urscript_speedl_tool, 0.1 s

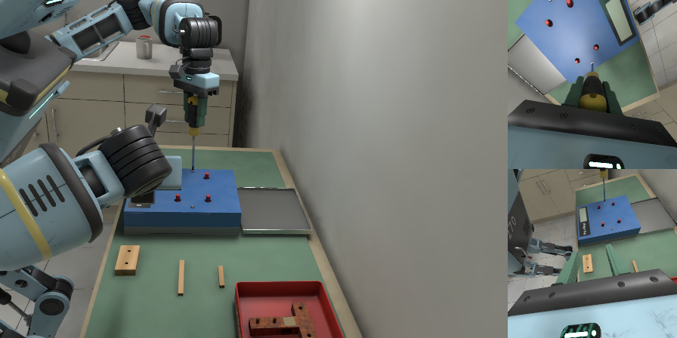R -147 353 647, -11 57 82, 99 -2 14, 48. L -114 365 1013, 0 100 -1, -77 0 63, 33. Base. Camera 1393, 4 43 90, 100 -9 0

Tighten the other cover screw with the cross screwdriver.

speedl(in_tool([0.000, 0.000, 0.000, 0.00, 0.00, 0.00]), a=5) # right
rq_move(143) # right
speedl(in_tool([0.001, 0.000, 0.000, 0.03, -0.06, 2.13]), a=5) # left
rq_move(254) # left
set_base([0.000, 0.000, 0.00])
